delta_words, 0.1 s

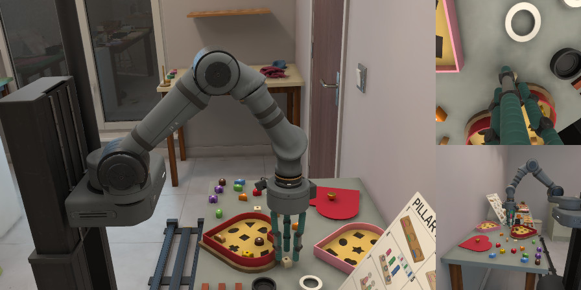R 136 655 863, -1 100 0, -11 0 -99, 32. Base. Camera 696, -2 38 92, 100 6 0

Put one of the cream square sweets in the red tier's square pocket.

R down 1 tipaway 0 open 1 B500500500
